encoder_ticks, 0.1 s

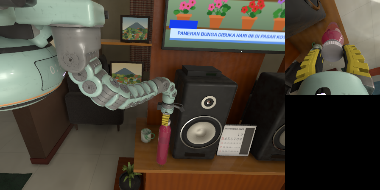R joints 4 15 -28 10 -35 -33 -127, 594 255 333, 0 1 -100, -28 -96 -1, 45. Torso joints 754. Camera 433 -477 844, 2 90 -43, 100 -1 4
2095,2224,1731,2156,1653,1678,606,45,754

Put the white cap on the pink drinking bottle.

2085,2221,1738,2160,1658,1677,634,34,754
